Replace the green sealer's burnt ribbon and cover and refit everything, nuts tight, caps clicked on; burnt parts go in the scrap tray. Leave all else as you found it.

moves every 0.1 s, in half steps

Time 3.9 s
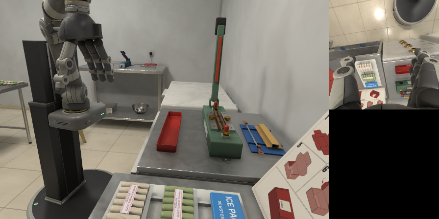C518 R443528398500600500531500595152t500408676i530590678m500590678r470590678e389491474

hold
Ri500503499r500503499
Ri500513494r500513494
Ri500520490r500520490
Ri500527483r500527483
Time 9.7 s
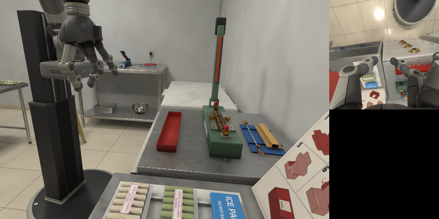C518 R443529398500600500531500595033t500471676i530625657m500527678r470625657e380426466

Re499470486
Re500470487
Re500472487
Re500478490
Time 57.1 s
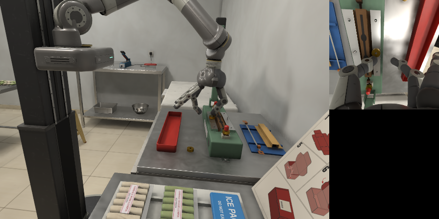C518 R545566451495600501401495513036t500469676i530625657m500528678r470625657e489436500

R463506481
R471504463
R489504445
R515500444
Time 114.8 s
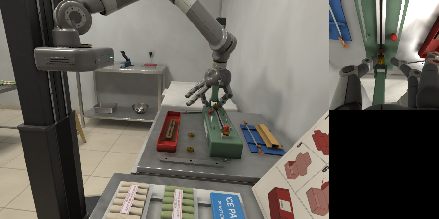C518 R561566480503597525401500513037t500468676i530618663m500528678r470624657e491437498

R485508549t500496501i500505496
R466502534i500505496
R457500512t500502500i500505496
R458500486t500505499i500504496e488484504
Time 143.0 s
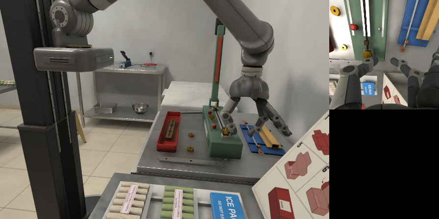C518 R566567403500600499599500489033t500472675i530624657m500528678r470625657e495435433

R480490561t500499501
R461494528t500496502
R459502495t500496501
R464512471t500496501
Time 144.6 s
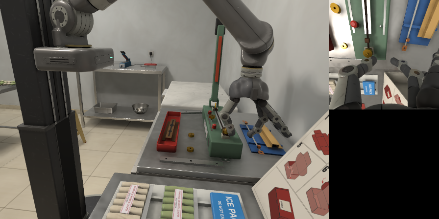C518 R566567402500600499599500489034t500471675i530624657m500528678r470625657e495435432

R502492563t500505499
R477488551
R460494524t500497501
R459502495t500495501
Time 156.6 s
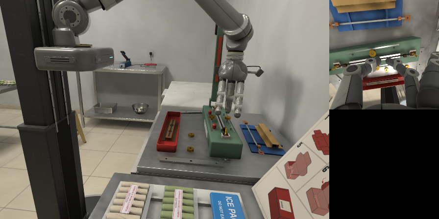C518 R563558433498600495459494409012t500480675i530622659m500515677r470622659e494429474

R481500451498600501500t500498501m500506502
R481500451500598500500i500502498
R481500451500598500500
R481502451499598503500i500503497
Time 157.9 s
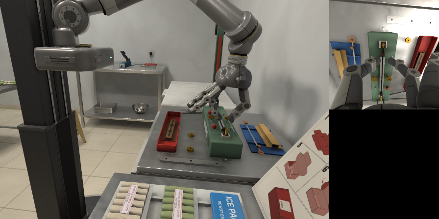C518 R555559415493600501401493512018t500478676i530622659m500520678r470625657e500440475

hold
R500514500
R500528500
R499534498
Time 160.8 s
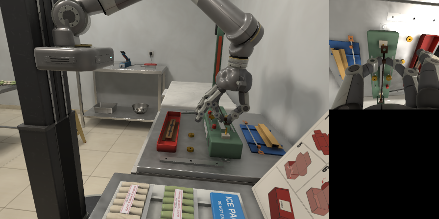C518 R555561415494600507401493512004t500484674i530595676m500512677r470595676e501440471

hold
R500490500504500500500
R501484502509500500500
R502488499
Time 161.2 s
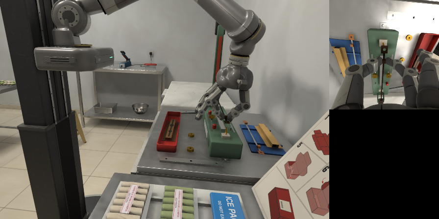C518 R555558415494599511401493511004t500484674i530595676m500512677r470594677e500439469

hold
hold
hold
hold
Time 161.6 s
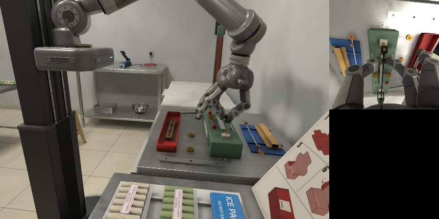C518 R556558415494599511401493511004t500484674i530595676m500512677r470594677e501439468

R447500508499500498500
R395502516496500497500
R374498520496500497500
R375498517495500498500
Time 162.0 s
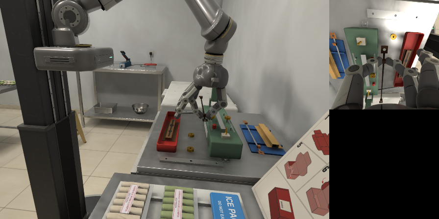C518 R534558419497600509401496512004t500484674i530595676m500512677r470594677e494428473

R381502514496500500500
R383504515496500500500
R397520515
R418540512498500501500
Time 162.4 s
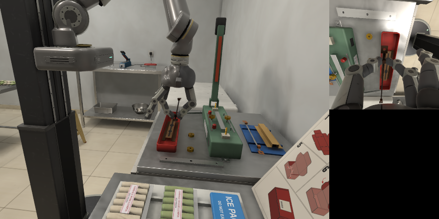C518 R510562422498600506401497512004t500484674i530595676m500512677r470594677e485418476

R455558506
R487562500
R499540498
R500512500
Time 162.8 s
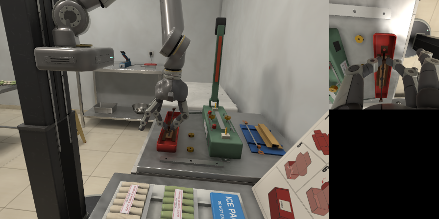C518 R507572422497600506401496512004t500484674i530595676m500512677r470594677e490423472

hold
hold
hold
hold
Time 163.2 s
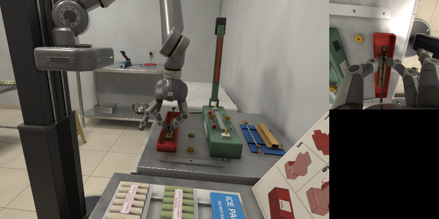C518 R507572422497600506401497512004t500484674i530595676m500512677r470594677e490423472

R500500500
R500506500
R500518500498500501500
R500524500
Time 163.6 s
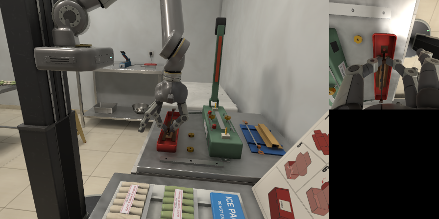C518 R507575422497600505401496512004t500484674i530595676m500512677r470594677e491424472

R500524500
R498520501
R500516500
R500512500t500517492m500472485
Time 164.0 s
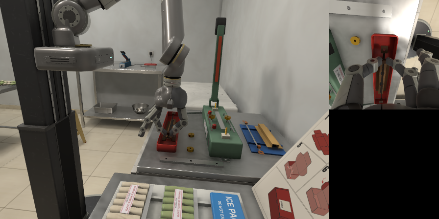C518 R506579422497600505401496512004t500484674i530595676m500512677r470594677e493427471

R500508500t500499500m500499500
Rt500499500m500501500
Rt500498500m500502500
Rt500498500
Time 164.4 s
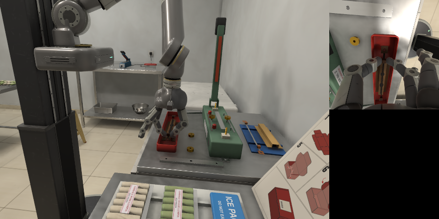C518 R506580422497600505401496512010t500482675i530595676m500515678r470594677e494428471

Rm500501499
hold
hold
Ri500508496m500502500r500509496
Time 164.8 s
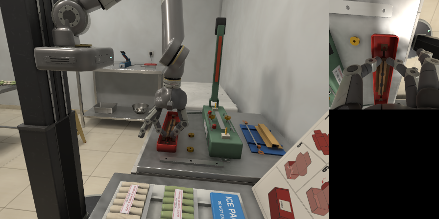C518 R506580422497600505401496512012t500480675i530595676m500516677r470595677e494428471

Ri500517491m500503501r500517491
R500488500t500499501i500517490m500503501r500517490
R500474500t500498501i500516489r500515490
R500448500i500513490r500513490
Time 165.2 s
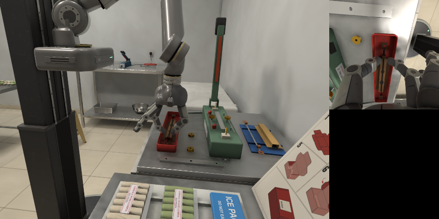C518 R507577422497600505401496512016t500479675i530613666m500519678r470613666e492426472

R502424499i500511492m500501500r500511491
R517416498500482500500t500499500m500501500
R540424494498456501500t500499500i500503497
R565454490498430501500r500502498
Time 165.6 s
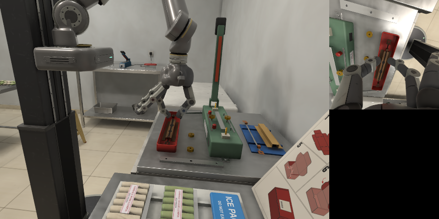C518 R513559422496600503401497489018t500478676i530622659m500520678r470624658e483416476

R585484489499410503500i500503497
R591498487498402501500i500505496
R591500487497400499500
R589500488497402499500i500502498
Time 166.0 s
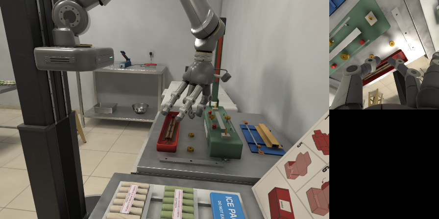C518 R532558419494600498435495424018t500478676i530625657m500520678r470624657e487418471

R589500488499402498500
R591500487499402498500
R589500488499402498500
R589498488501402497500
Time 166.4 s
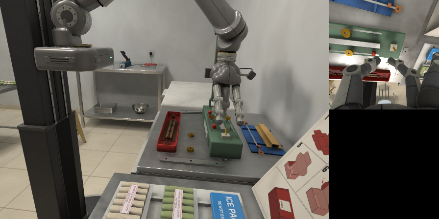C518 R552558416497600494506495400018t500478676i530624657m500520678r470624657e491423462

R589500488500404496500
R588500487500404496500
R586500488501402497500
R588500487501402497500
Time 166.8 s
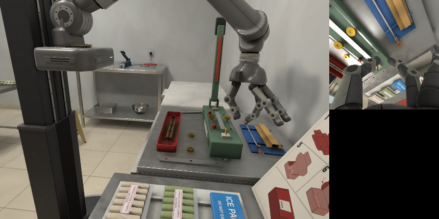C518 R572558413503600495573495432018t500478676i530624657m500520678r470624657e496430451

R588504487502404495500
R574526490502420495500
R553552492501442497500
R528568497501468497500
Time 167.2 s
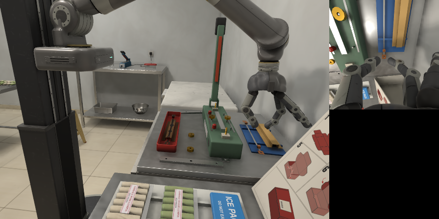C518 R587565411506600498598494480018t500478676i530624657m500520678r470625657e501444440

R509572500501490497500
R500550500
hold
hold
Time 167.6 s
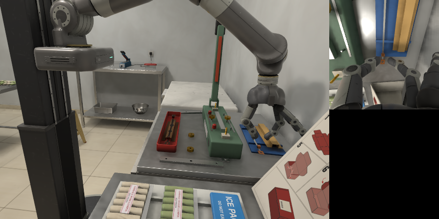C518 R587574411507600499598493481018t500478676i530624657m500520678r470625657e504451438

hold
hold
R499528503
R499552503
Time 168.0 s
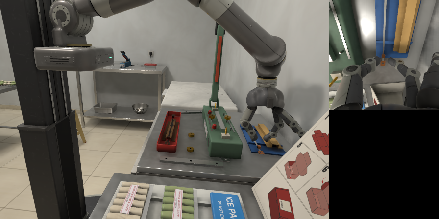C518 R587576411507600499598493481018t500478676i530624657m500520678r470625657e504452438

R500550500
R502530499t500504500m500496500
R497514499
R498506501t500504500m500495500
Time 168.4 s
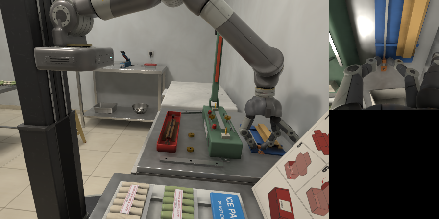C518 R587584411507600499598493481012t500481676i530624657m500517678r470625657e505458437

Rt500504500m500495500
R500500500t500504500m500495500
Rt500506498i500499501m500490496r500499501
Rt500519491i500495505m500470484r500495504
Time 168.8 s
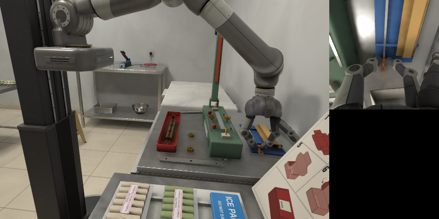C518 R587584411507600499598493481007t500483676i530624658m500514678r470624657e505458437

Rt500531482i500493506m500454468r500493506
R499494498508500498500t500534479i500492506m500451464r500492506
R501488497514500497500t500534480i500491506m500450464r500492506
R500480496511500499500i500495504r500492506
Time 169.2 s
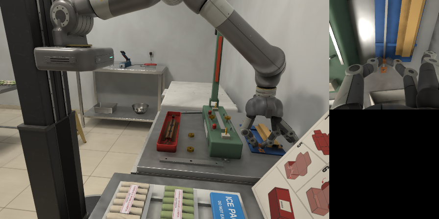C518 R587582411508600504598493481004t500485674i530611668m500513677r470616664e504457434

R499474498i500498501r500492505
R499466503r500492505
R499464503i500501499r500492505
R500476500r500492505
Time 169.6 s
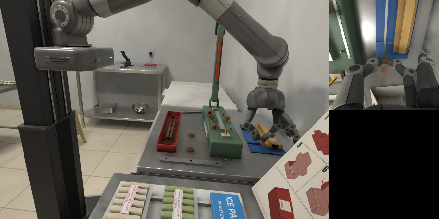C518 R587575411508600505598493481004t500485674i530604673m500513677r470605671e503453434

Rr500492504
Rr500491504
hold
hold
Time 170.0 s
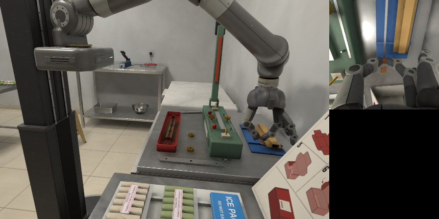C518 R587575411508600505598493481004t500485674i530603673m500513677r470595676e503452434

R500460500
R496424500
R471418504502498499500
R437438509502496499500
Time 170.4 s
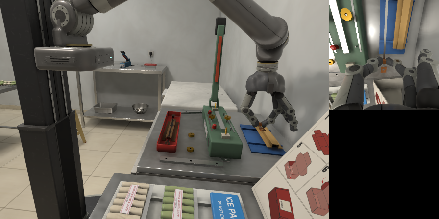C518 R583561412509599506598492482004t500485674i530603673m500513677r470595676e499442434

R411466512502494499500
R392490515502492499500
R391506513500494500500
R407512513501494502500e464454501
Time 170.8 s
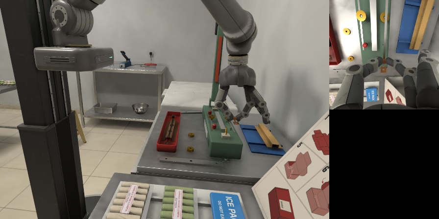C518 R563559415510599507599491486004t500485674i530603673m500513677r470595676e487423434

R445514507501496502500
R483514502
hold
hold
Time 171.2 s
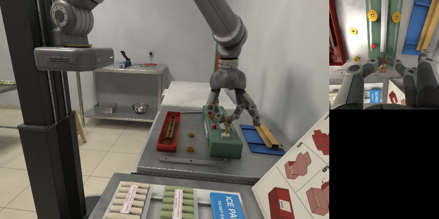C518 R556561416510599507599491488004t500485674i530603673m500513677r470595676e485421434

hold
hold
hold
hold
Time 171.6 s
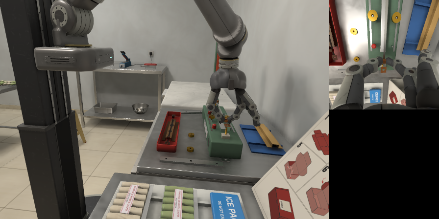C518 R556561416510599507599491488004t500485674i530603673m500513677r470595676e485421434

hold
R499504498
R499508498502502499500
R497510499
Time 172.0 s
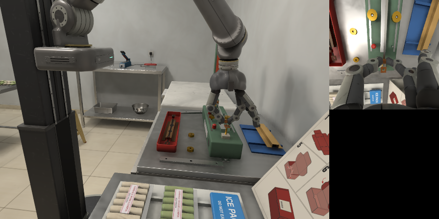C518 R556562415510599508599491487004t500485674i530603673m500513677r470595676e485421433

R497510499500500500500
R500512500498500501500
R501512502496500500500
R501512502496500500500
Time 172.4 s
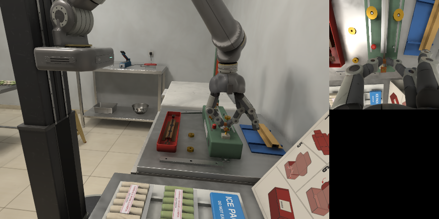C518 R556565415510599506599491487004t500485674i530603673m500513677r470595676e487423434

R500510500496500500500
R500508500496498500500
R498508501
R498508501498502501500
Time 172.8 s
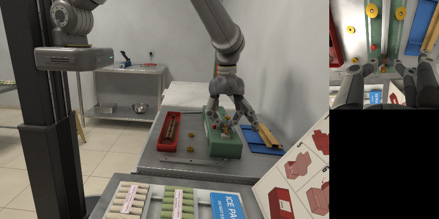C518 R555567415509600503599491488004t500485674i530603673m500513677r470595676e488424435

R500506500
R500508500
R500510500
R500506500
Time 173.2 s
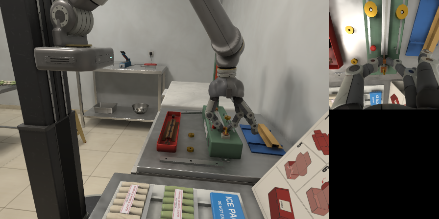C518 R555569416509600503599492487004t500485674i530603673m500513677r470595676e489425436

hold
R500500500
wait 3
Rt500517492i500502499m500471485
Rt500501500i500501500m500499500
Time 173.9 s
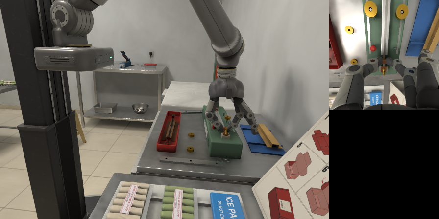C518 R555569416509600503599491487005t500485674i530603673m500513677r470595676e489425436

Rt500499500m500501500
Rt500498500m500502500
Rt500497499i500499501m500502499
Rt500493500i500506496m500507500r500509496
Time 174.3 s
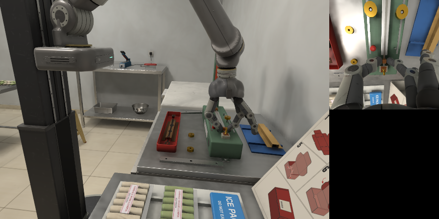C518 R555569416509600503599491487012t500482674i530604673m500517678r470595676e489425436

Rt500491501i500512492m500507500r500516492
Rt500494501i500516488r500517490
Ri500513490r500516489
Ri500507495r500514490
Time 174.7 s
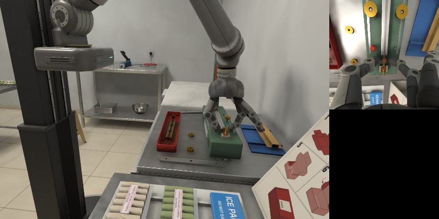C518 R556569416509600503599491487025t500475675i530616665m500523678r470616664e489425436

Ri500505496
Ri500505496r500506495
Ri500506495
Ri500505495r500502498
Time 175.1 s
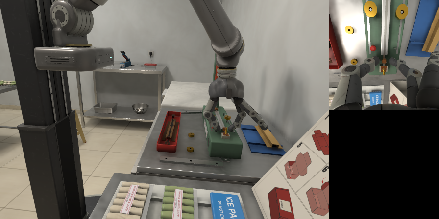C518 R556569416509600503599491487025t500475675i530622660m500523678r470624658e489425436

hold
R501480502500502500500i500503497
R504444507500510500500i500503497
R508434523500532500500t500496500i500503497m500503500
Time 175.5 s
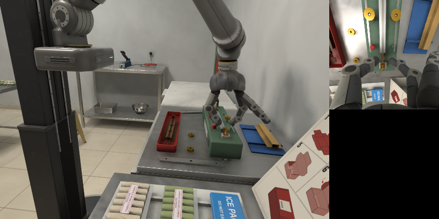C518 R556561416510600502598491480025t500475675i530620661m500524678r470624657e487422438

R517458548499564503500i500503497
R524486562498586505500i500503497
R529498566498592505500i500503497
R528500565497592504500i500503497
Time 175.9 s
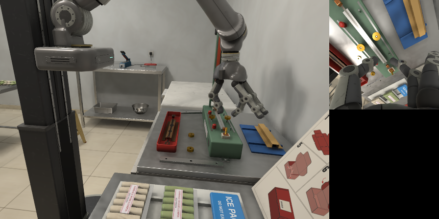C518 R561558429506600497566493425032t500471675i530618663m500526678r470624657e489421456

R527498563499592503500i500506494
R525506559499586503500
R523520551500576504500
R517520536501554502500
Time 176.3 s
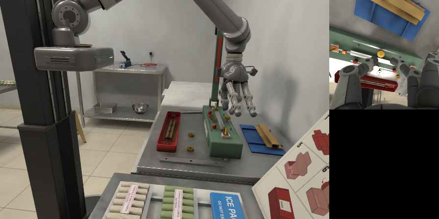C518 R566559441501600494516494401032t500471675i530619662m500526678r470624657e494429474

R507510517500524500500
R499502503
hold
hold
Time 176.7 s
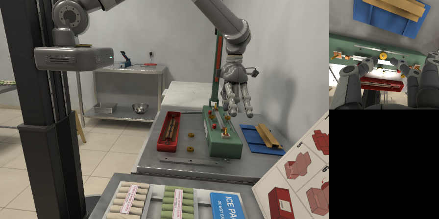C518 R567561443500600494505494400032t500471675i530619662m500526678r470624657e495431476

hold
hold
R499516498
R500532500
